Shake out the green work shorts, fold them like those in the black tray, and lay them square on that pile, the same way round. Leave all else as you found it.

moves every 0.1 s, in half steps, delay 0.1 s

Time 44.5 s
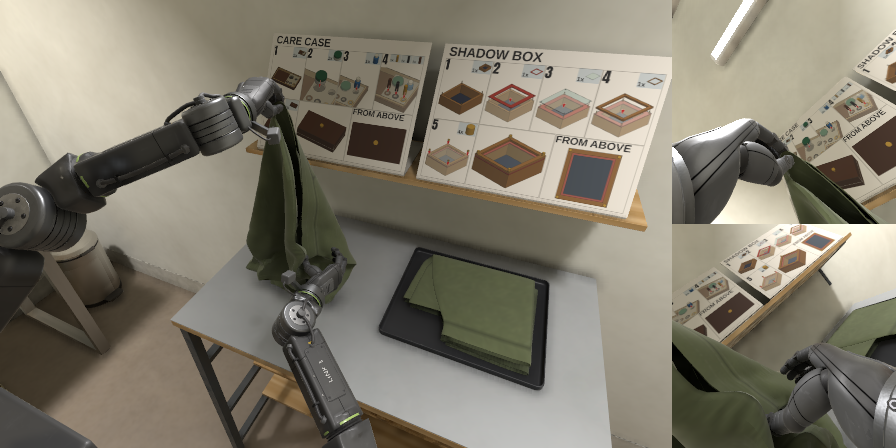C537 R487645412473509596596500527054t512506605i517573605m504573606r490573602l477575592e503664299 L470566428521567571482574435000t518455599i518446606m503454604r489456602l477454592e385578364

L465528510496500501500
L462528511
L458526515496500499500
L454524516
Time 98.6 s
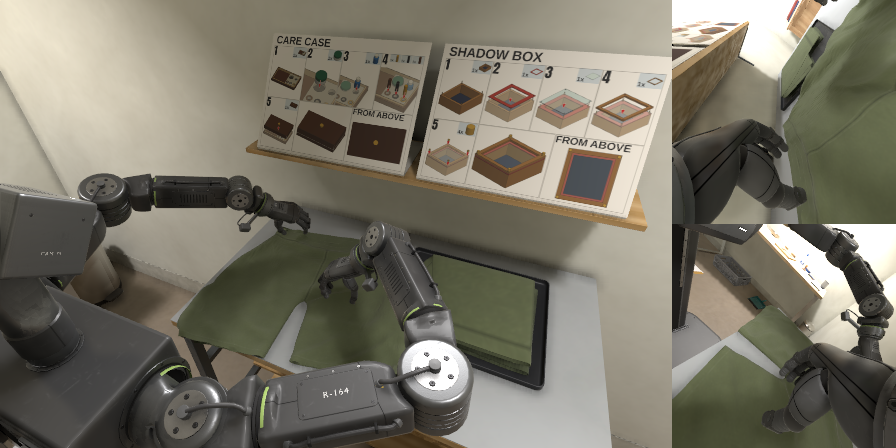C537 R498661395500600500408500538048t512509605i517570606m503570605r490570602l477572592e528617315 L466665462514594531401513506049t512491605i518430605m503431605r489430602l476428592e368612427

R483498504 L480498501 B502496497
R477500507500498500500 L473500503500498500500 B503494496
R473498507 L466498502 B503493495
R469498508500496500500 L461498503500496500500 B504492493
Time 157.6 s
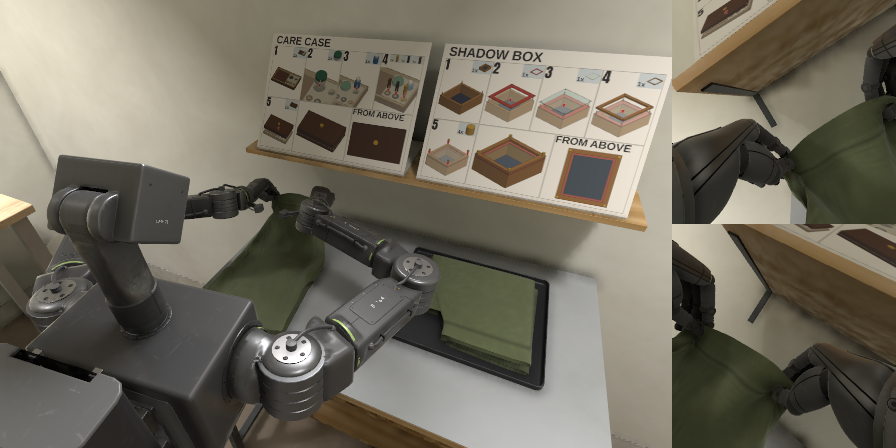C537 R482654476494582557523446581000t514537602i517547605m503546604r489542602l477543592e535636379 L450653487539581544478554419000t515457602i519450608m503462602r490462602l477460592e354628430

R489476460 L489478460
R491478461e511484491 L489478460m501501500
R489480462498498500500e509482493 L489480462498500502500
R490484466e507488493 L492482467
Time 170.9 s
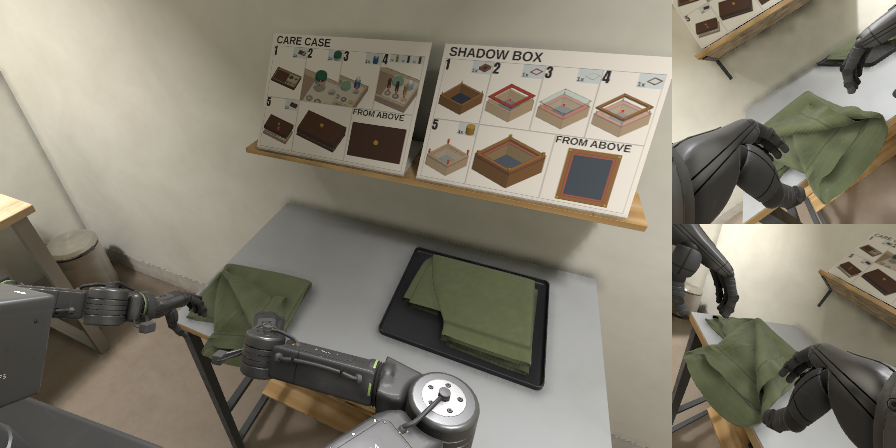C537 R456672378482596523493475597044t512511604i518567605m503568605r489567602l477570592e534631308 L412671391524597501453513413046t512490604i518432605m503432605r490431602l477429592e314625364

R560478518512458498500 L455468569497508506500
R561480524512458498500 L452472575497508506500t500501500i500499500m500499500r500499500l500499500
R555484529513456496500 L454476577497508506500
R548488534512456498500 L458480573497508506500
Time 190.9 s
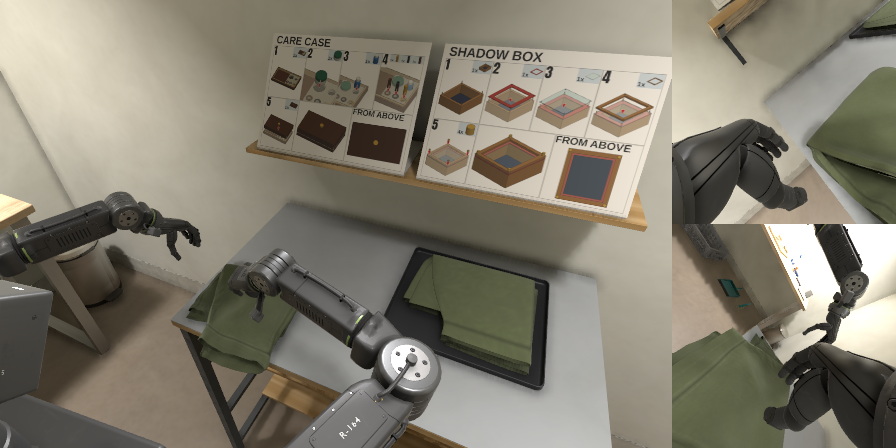C537 R447662400502594534411486544040t512513604i518565605m503565605r489565602l477568592e522632326 L397662442510599492448499415050t513492604i518430605m503430605r489429602l477427592e327618373

R534496533485540522500t500498500i500502500m500502500r500502500e500500500 L516498504500494502500
R530498534485542522500 L516498504500494502500
R528498532487542523500i500502500r500502500l500501500 L518498504498494502500r500499500
R524498533488542519500 L518498504498496502500
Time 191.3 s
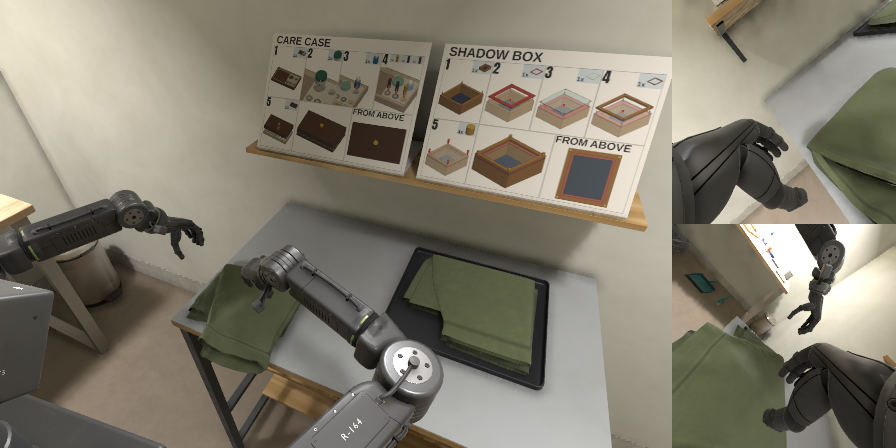C537 R452662406497597526426481564043t512511604i518567605m503567605r489568602l477569592e522633326 L400662443509599491451497413051t513492604i518429605m503429605r489429602l477427592e329618375

R522500533486542514500t500499500m500501500l500502500 L518500504498494502500
R520502533485542510500 L520502503498494504500
R518504533485544506500t500498500i500501500m500502500r500501500 L522504503498494504500t500501500i500499500
R518506533485544504500 L524506503498494504500
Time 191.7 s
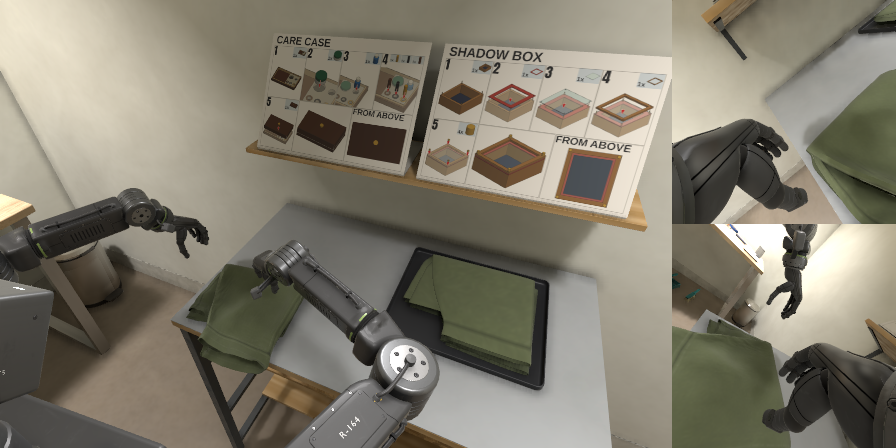C537 R456662411494598518446481582045t512511604i518568605m503568605r489569602l477571592e520633328 L402662444508599490453495412051t513492604i518429605m503429605r489428602l477427592e333617377

R518508531487542504500i500502500r500501500l500501500 L526508503500494502500
R518510531487542504500 L526510503498492502500
R517510528487540504500t500499500m501501500r500501500 L528512504498492502500m500499500r500499500l500499500
R517512528485540504500 L528514504498492502500
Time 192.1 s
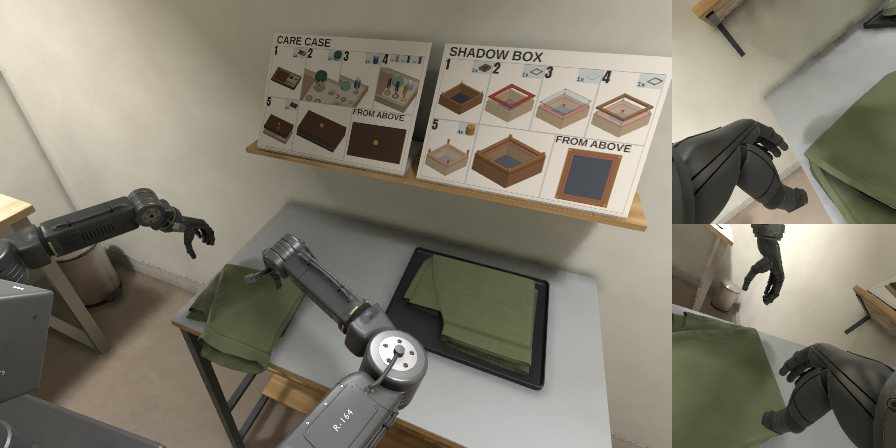C537 R459664417495599511468488594048t512509604i518570605m503569605r489570602l477572592e516632332 L407664445507599489457493410052t513493604i518428605m503429605r489428602l477427592e337617378

R517514528487538504500t500498500i500501500m500501500r500502500l500501500 L530516502499494504500
R515516528487538504500m500501500e468490526 L530516502500494502500
R515516528488536502500m500501500e466490526 L530516502498494502500t500501500
R515516526488536502500m500501500e464496526 L530516502498494502500
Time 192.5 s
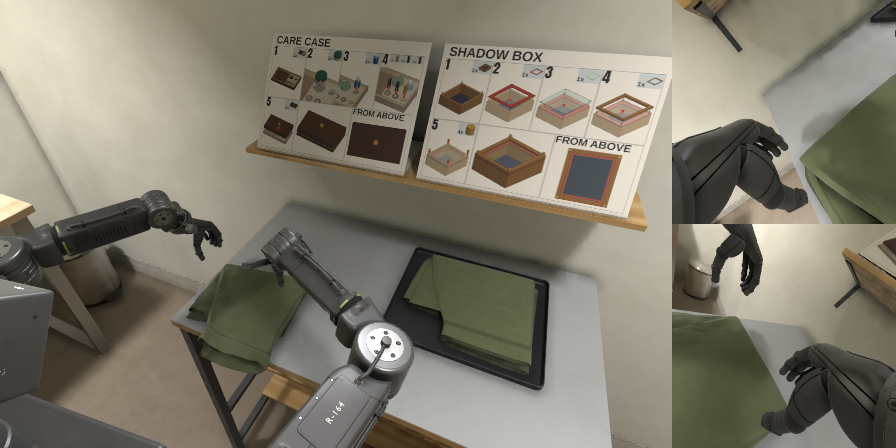C537 R461667422494600505489495599050t512508604i518571605m503571605r489571602l476573592e511631336 L411667446506599488461492409053t513493604i518428605m503428605r489427602l477426592e342618380

R515516526488536502500i500501500m500501500r500501500l500501500e465502522 L530516502498494502500
R515518526489536505500m500501500e462500525 L532518500500494502500
R513518526489534505500t500499500i499502500m500501500e463500522 L532518500500494502500i500499500m500499500r500499500
R513518524489532505500m500501500 L532518500498494502500
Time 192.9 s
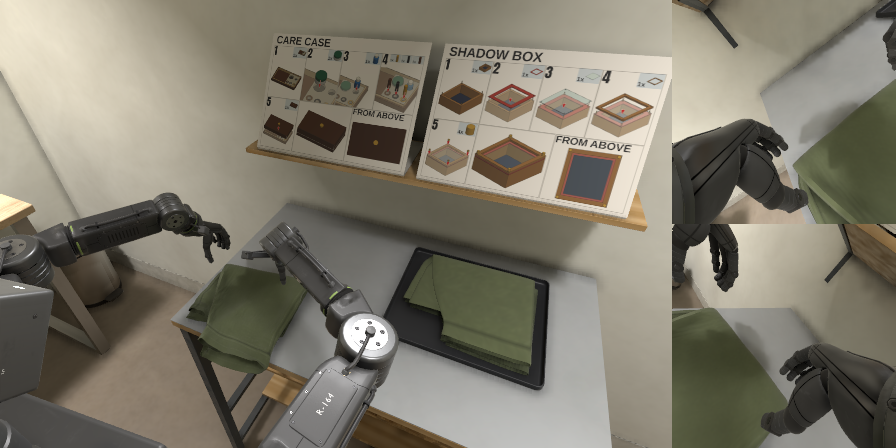C537 R464670426492600498510502599052t512507604i518571605m503572605r489572602l476574592e505631340 L416670446506599487464490407054t513494604i518428605m503428605r489427602l477426592e348619382

R513518524490532503500t500498500i500501500m500501500r500501500l501501500 L530518502
R511520522488532502500 L530518502498496504500
R511518522490532503500 L530516502500496502500e541500507
R508512513492522501500 L522512499500496502500e530502504
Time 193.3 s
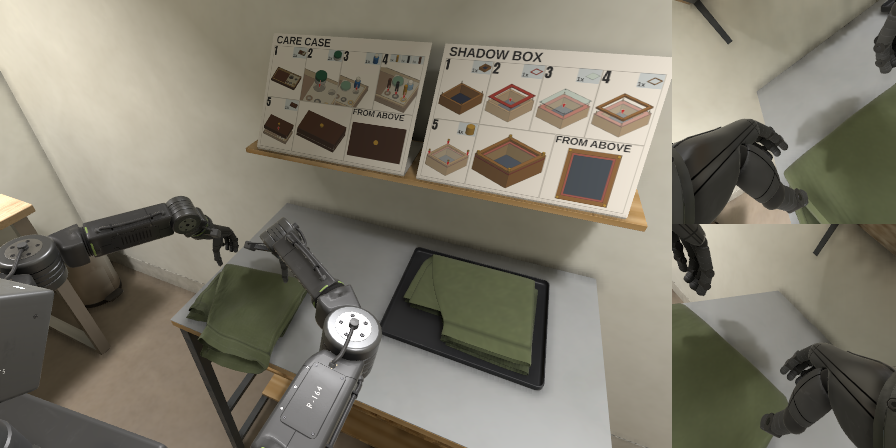C537 R466673430489599493528510595054t512506604i518573605m503572605r489573602l477574592e499631343 L421673447505599486466488407054t513494604i518427605m503427605r489427602l477426592e354620383

Le518502502
R502500500500504500500
R500498498
hold
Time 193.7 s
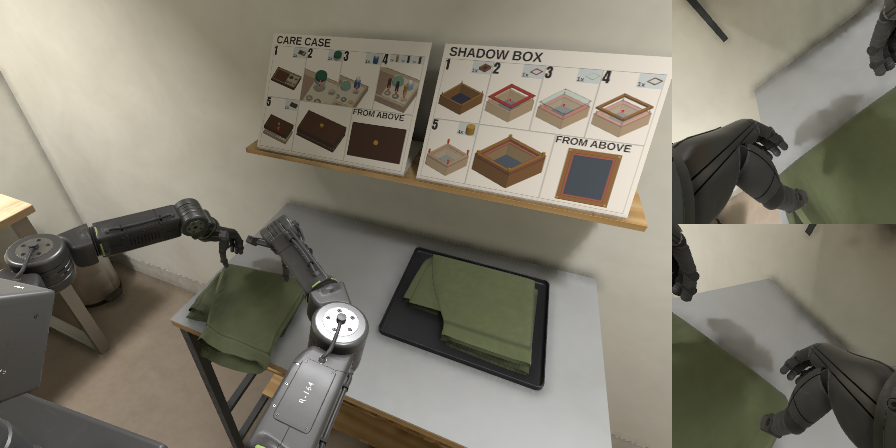C537 R466674432488599492535512593055t512506604i518573605m503572605r489573602l477574592e496631344 L424675447505599486468488406054t513494604i518427605m503427605r489427602l477426592e355620383

L500498498
R502502498 L500502500
R502510502 L502508502
R503518504 L503516504
R505524509 L505524507
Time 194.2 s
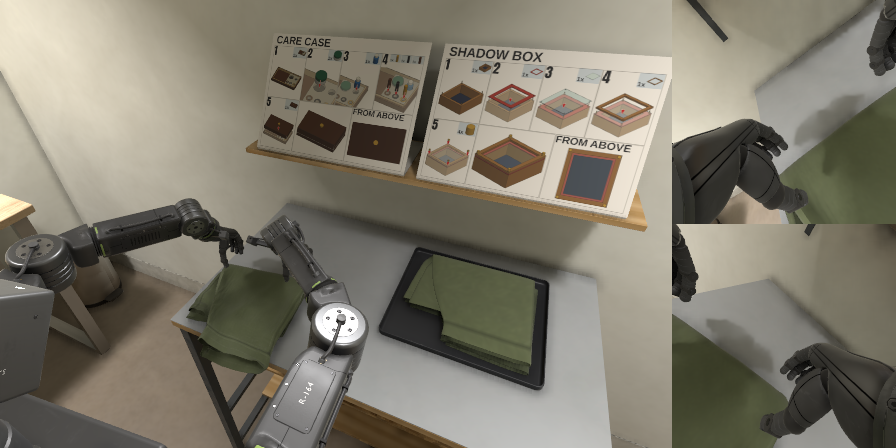C537 R467675433487599492535512593055t512506604i518573605m503572605r489573602l477574592e496632345 L424675448505599486468488406054t513494604i518427605m503427605r489427602l477426592e356621383

R505530509 L507530509
R505536507 L505534509
R503540504 L505538505
R502540502 L502540500
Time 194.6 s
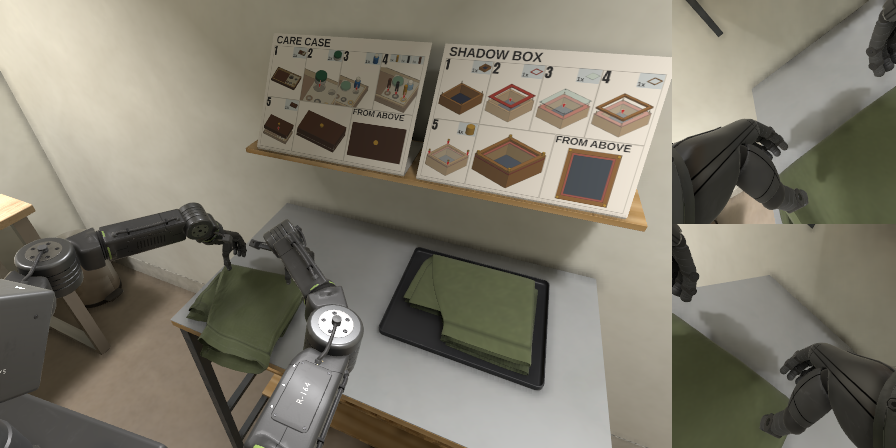C537 R467681434487599492535512593055t512506604i518573605m503572605r489573602l477574592e494635345 L425681449505599485468488406054t513494604i518427605m503427605r489427602l477426592e359624384

R500540498 L500540498
R501536496 L498538498
R501532496 L500532498
R501528496 L500528498
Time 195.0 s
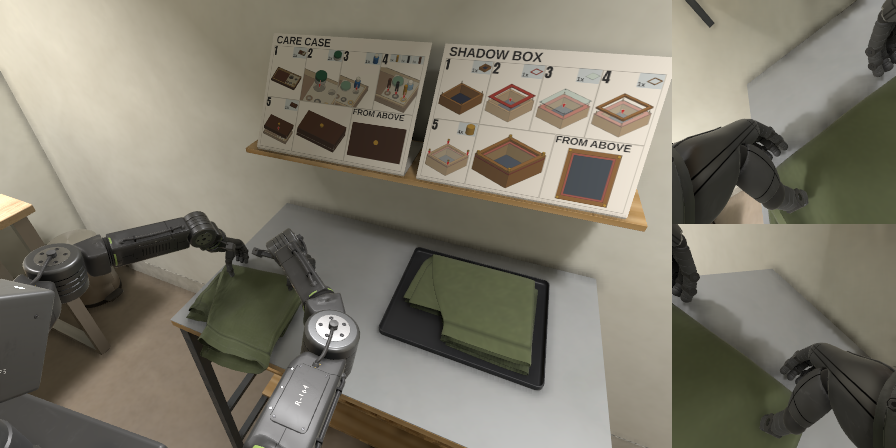C537 R467687435487599492535512593055t512506604i518573605m503572605r489573602l477574592e493638345 L425687450505599485468488406054t513494604i518427605m503427605r489427602l477426592e360628384

R500520498 L501520496
R500512498 L501512496
hold
Rt501500500
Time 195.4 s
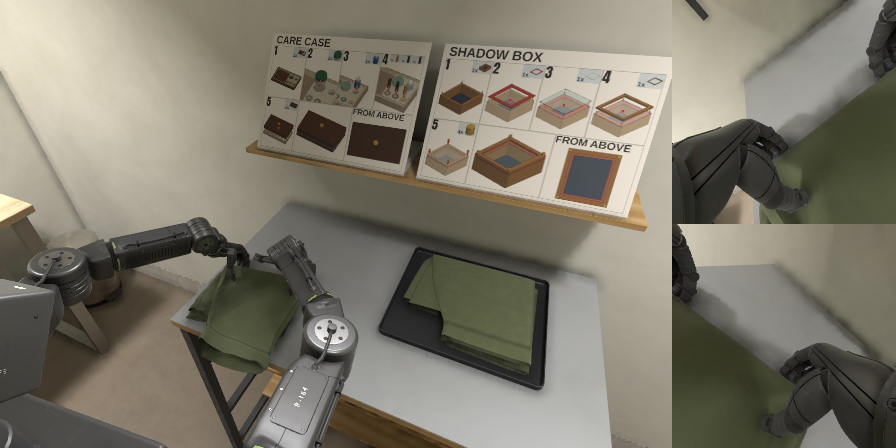C537 R467691435487599492535512593055t512505604i518573605m503572605r489573602l477574592e492639345 L425691450505599486468488406054t513494604i518427605m503427605r489427602l477426592e360629384

hold
hold
R501500496t500504500i500498500m500499500r501495500l499496500 L501500496t500497500i500501500m500501500r500505500l500504500
R501500494t500509500i500496500m500498500r501494500l499494500 L499502494t500491500i500504500m500502500r500506500l500505500
R499502494t501516499i500492500m500496500 Lt501485499i499508500m500504500l500504500
